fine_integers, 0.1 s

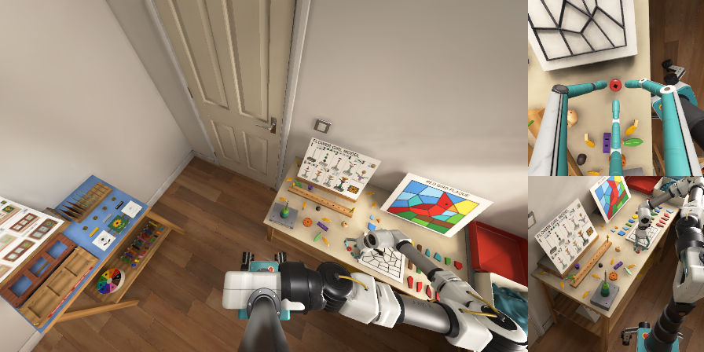R 199 -517 41, 0 0 -100, -42 91 1, 40, tips 0 -27 199, 23 13 199, -22 13 199. Base. Camera 47 -11 1156, 49 1 -87, 2 -100 -1
19898,-51733,4091,6818,-30651,-79,4013,0,-2666,19947,2324,1336,19949,-2250,1292,19903,0,0,0

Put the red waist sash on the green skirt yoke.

19824,-51770,2526,6749,-30658,-18,4122,0,-2704,19953,2294,1311,19933,-2317,1316,19914,-10,13,-4
